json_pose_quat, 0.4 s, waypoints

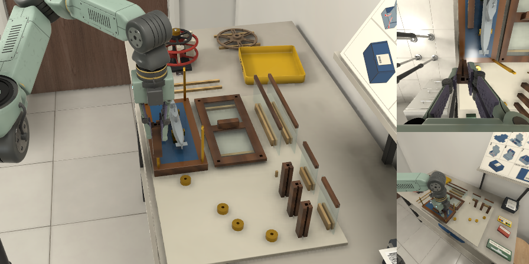R 556 28 144, 1 0 -100, 100 -3 1, 19. Base. Camera 458 -913 891, 16 76 -62, 98 -20 0
{"arm": {"position": [0.556, 0.028, 0.144], "rotation": [0.001, 0.717, 0.697, 0.003], "gripper": 0.019}, "base": [0.000, 0.000, 0.000]}

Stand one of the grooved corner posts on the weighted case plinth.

{"arm": {"position": [0.556, 0.028, 0.107], "gripper": 0.000}}
